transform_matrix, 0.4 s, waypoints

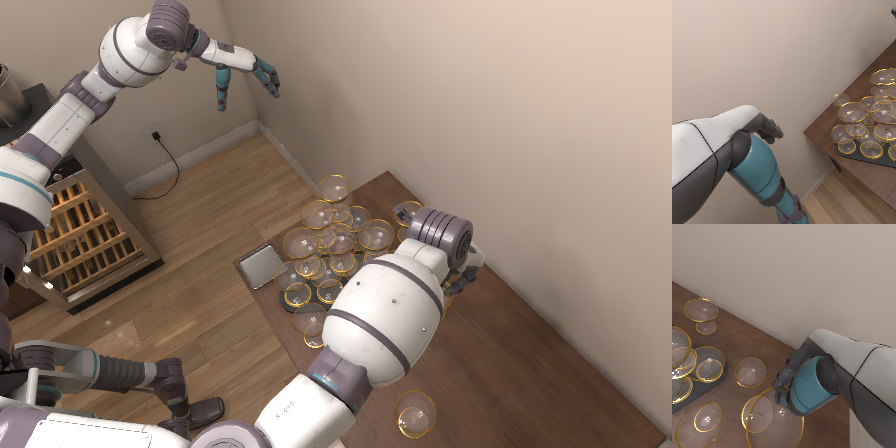R 898 -159 274, -28 -7 -96, 94 19 -29, 0, tips 22 47 153, 33 61 154, 5 64 154. L 620 445 405, 0 0 -100, -100 0 0, 119, tips 21 13 152, 30 -130 154, 6 -130 154. Camera 644 -530 1123, 8 58 -81, 95 -29 -11
right matrix: -0.197 0.939 -0.281 0.898 0.980 0.185 -0.070 -0.159 -0.014 -0.289 -0.957 0.274; gripper: 0.000; thumb: 0.022 0.047 0.153; index: 0.033 0.061 0.154; middle: 0.005 0.064 0.154
left matrix: 0.000 -1.000 -0.001 0.620 -1.000 0.000 0.000 0.445 0.000 0.001 -1.000 0.405; gripper: 0.119; thumb: 0.021 0.013 0.152; index: 0.030 -0.130 0.154; middle: 0.006 -0.130 0.154

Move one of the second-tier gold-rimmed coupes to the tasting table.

right matrix: -0.161 0.948 -0.276 0.906 0.987 0.150 -0.061 -0.192 -0.016 -0.282 -0.959 0.154; thumb: 0.027 0.074 0.141; index: 0.028 0.044 0.146; middle: 0.007 0.054 0.149
left matrix: 0.000 -1.000 -0.001 0.620 -1.000 0.000 0.000 0.445 0.000 0.001 -1.000 0.406
